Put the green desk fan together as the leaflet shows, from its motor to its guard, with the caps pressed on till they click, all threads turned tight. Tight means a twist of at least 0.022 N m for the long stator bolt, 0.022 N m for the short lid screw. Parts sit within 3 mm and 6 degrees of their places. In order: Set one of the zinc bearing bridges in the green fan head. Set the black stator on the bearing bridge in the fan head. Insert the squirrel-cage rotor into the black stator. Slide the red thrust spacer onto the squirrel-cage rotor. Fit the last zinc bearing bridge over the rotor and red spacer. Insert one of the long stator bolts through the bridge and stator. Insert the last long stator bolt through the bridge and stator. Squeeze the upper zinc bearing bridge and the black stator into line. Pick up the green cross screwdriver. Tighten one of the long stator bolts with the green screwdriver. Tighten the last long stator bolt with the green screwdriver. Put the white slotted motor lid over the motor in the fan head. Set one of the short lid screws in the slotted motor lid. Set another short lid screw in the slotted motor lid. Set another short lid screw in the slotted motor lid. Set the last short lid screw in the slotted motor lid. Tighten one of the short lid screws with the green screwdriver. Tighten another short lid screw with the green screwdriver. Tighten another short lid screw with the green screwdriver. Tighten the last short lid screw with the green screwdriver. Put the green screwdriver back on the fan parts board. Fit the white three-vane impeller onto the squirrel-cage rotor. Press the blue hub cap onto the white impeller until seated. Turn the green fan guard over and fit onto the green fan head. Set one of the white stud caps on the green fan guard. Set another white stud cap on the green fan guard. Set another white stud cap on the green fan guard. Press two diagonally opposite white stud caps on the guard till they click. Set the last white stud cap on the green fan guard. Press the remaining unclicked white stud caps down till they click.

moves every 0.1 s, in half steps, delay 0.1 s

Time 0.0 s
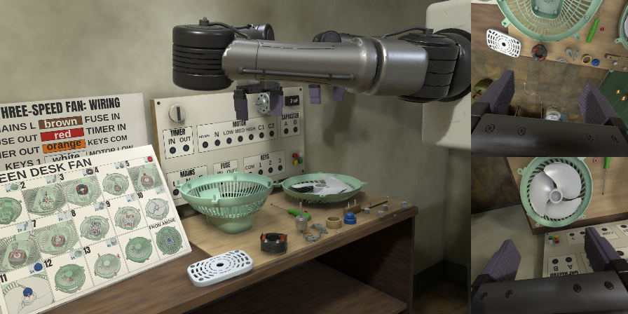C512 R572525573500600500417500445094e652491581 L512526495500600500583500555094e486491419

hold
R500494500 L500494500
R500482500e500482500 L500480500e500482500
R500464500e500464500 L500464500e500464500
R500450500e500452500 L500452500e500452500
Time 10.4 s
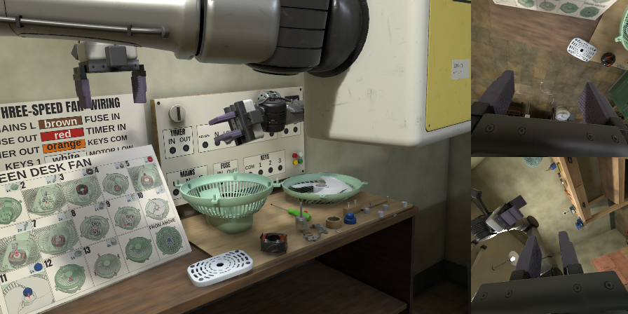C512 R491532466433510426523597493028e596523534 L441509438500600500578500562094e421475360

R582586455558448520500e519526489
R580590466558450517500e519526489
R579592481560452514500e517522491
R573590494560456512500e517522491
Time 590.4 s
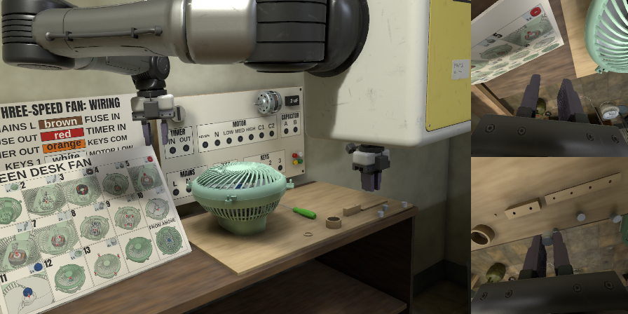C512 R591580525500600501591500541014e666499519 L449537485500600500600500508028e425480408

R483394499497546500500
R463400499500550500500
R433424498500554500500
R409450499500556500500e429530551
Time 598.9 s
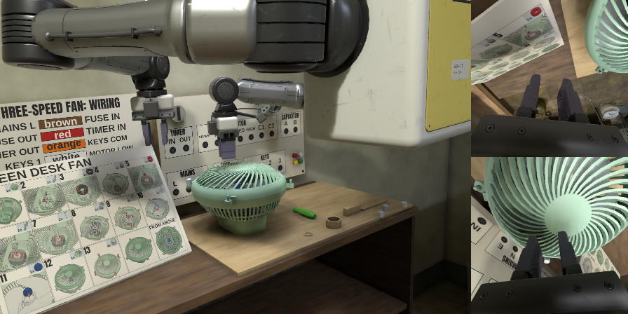C512 R496554520499600500529500404027e579517533 L449537485500600501600500508028e425480407

R615490497501426498500
R615494497501418498500
R616498495498416499500
R616500495498416499500
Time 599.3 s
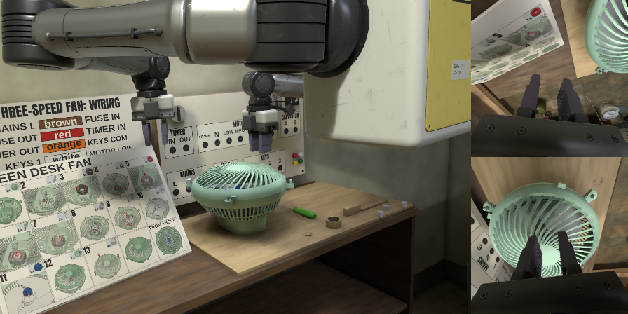C512 R519552520499600501573501432027e602513538 L449537485500600500600500508028e425480407

R616502495500414497500
R615504497501414498500
R613510495500416500500
R611522496498426499500
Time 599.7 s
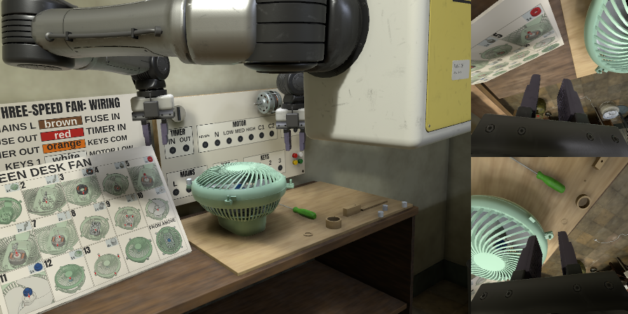C512 R543552519499600501599501486027e626509537 L449537485500600500600500508028e425480407

R608536496498438499500
R599552497500456500500
R592562496500472500500
R585570496500480500500
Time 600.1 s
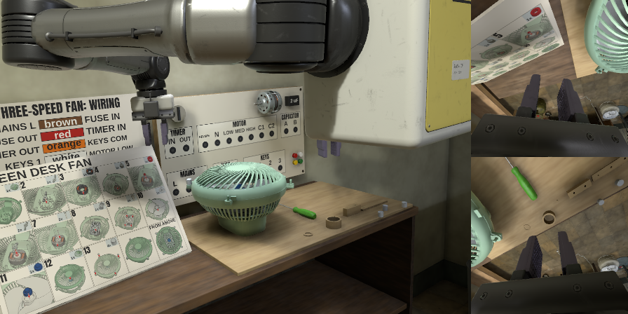C512 R565561518499600500597501526027e648506530 L449537485500600500600500508028e425480408

R582576496500484500500
R581578498500484500500
R581578498500482500500
R581578498501482498500
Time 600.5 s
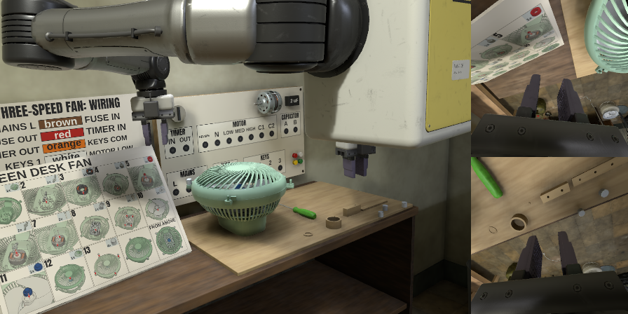C512 R582577517499600500592501538027e661503522 L449537485500600500600500508028e425480408

R577576497501484498500
R561558497500488500500
R541538499500492500500
R523520500500496500500
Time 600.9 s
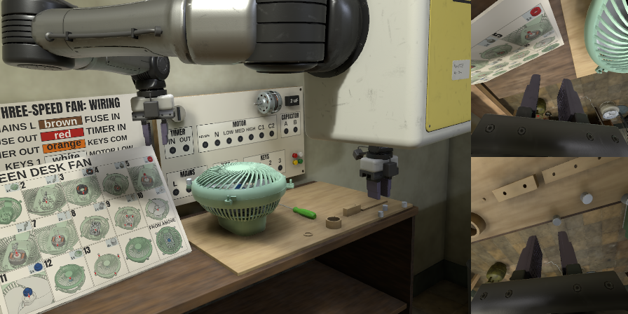C512 R597591517500600500588500548027e667502517 L449537485500600500600500508028e425480408

R508510499
hold
hold
hold
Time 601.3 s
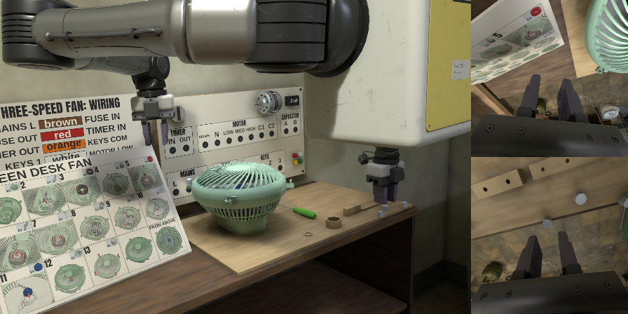C512 R599593517500600500587500549027e667502517 L449537485500600500600500508028e425480408

R497522500
R497544500
R497550500
R498542499e483518509
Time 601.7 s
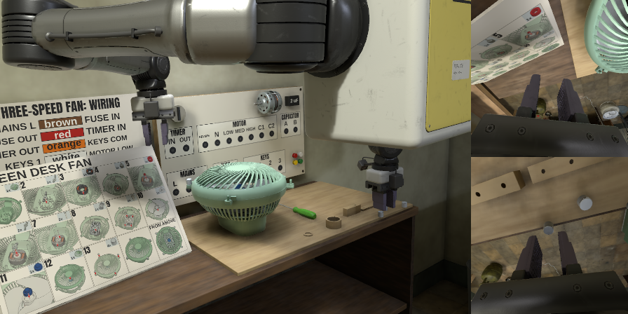C512 R598600517500600500587500549027e665506518 L449537485500600500600500508028e425480408

R500526500
hold
hold
R501498498500500500494
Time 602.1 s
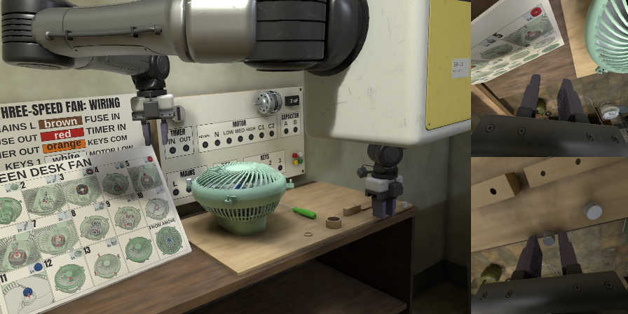C512 R598603517500600500587500549027e663507519 L449537485500600500600500508028e425480408

hold
hold
R500500500500500500494
hold
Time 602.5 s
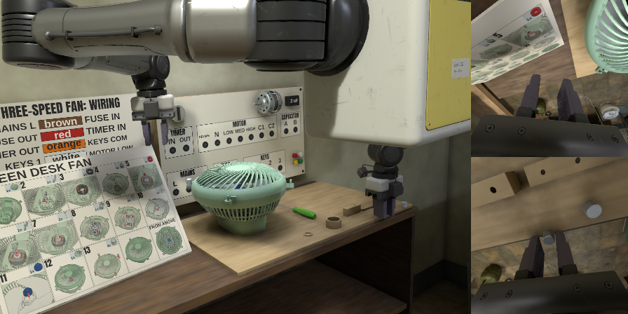C512 R598603517500600500587500549016e663507519 L449537485500600500600500508028e425480408

R500500500500500500494
hold
hold
R500500500500500500495
R500500500500500500495
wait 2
R485472496500502500500
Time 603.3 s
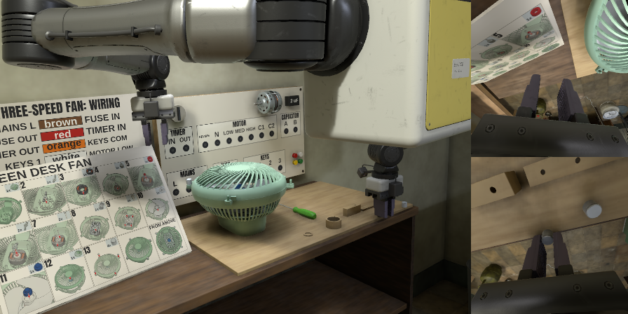C512 R598603517500600500587500549014e663507519 L449537485500600500600500508028e425480408

R467442490500506500500
R448422482500510500500
R435416476500514500500
R429412474500516500500
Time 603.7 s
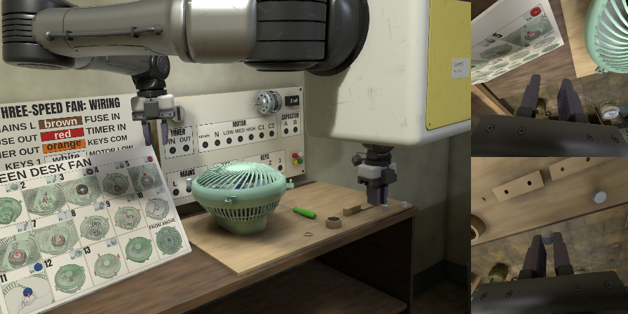C512 R588588513500600500590500543014e661505521 L449537485500600500600500508028e425480408

R427412473498516499500
R427416473498514499500
R424418473500514500500
R417428470500516500500
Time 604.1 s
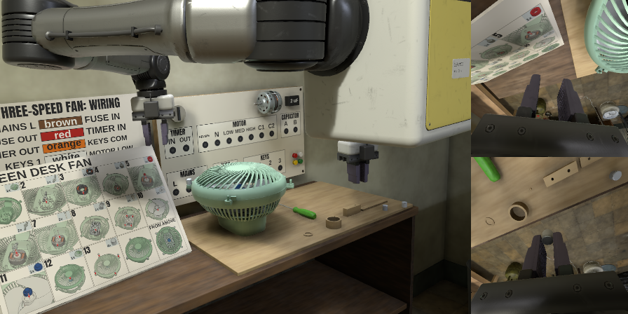C512 R573570508500600500595500533014e651508527 L449537485500600500600500508028e425480408

R409440466500518500500e397526543
R399458463500518500500e378530541
R395474462500520500500
R391488460499520502500
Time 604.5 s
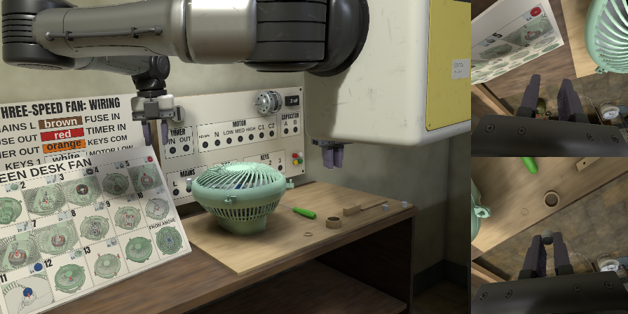C512 R553560500500600501598500519014e627515535 L449537485500600500600500508028e425480408

R391496457499520502500
R390500459500518500500
R390500462500518500500
R390500462500518500500
